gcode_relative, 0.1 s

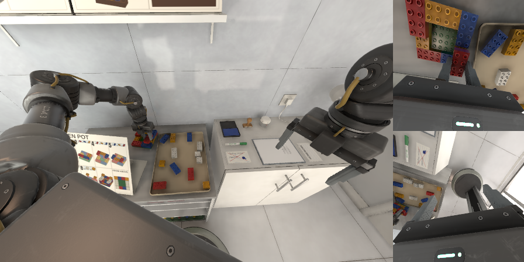R 381 -145 404, 0 0 -100, -51 -86 0, 110. L 485 511 73, 0 0 -100, 26 -97 0, 30. Base. Camera 123 32 687, 63 27 -73, 39 -92 0

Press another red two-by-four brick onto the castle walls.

T2 G91 G1 X0.0 Y0.0 Z0.0 A0.0 B0.0 C0.0 S19.5
